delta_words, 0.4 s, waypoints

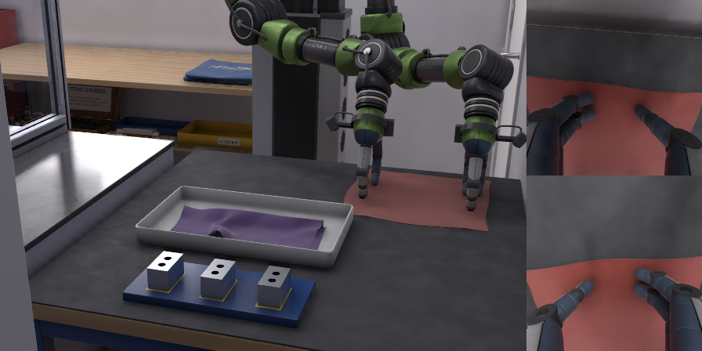R 202 475 1268, 0 100 1, 30 -1 95, 56, tips 0 -37 146, 12 37 147, -12 34 146. L 392 475 1207, 0 100 1, -31 1 -95, 55, tips 0 37 146, 12 -37 147, -12 -34 147. Base. Camera 493, 0 34 94, 100 0 0

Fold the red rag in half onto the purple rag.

R down 5 away 1 tipaway 0 close 4t500501500i500499500m500494500 L down 5 away 1 tipaway 1 close 5t500497500i500503500m500504500 B500500500
